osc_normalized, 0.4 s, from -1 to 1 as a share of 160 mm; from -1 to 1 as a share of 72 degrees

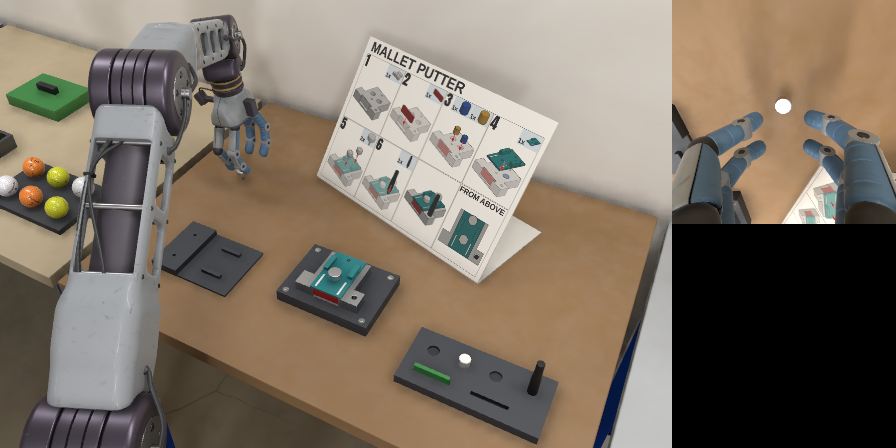R 957 259 65, 1 -14 -99, 100 -1 1, 44, tips 18 -30 147, 18 30 147, -18 30 146, -18 -30 146. Base. Camera 108 -421 842, 65 36 -67, 48 -88 -1

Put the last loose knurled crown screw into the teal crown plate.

[0.003, 0.002, -0.016, 0.000, 0.000, 0.000, 0.30, 0.000, 0.000, 0.000, 0.000, 0.000, 0.000, 0.000, 0.000, 0.000, 0.000, 0.000, 0.000, 0.000, 0.000, 0.000]
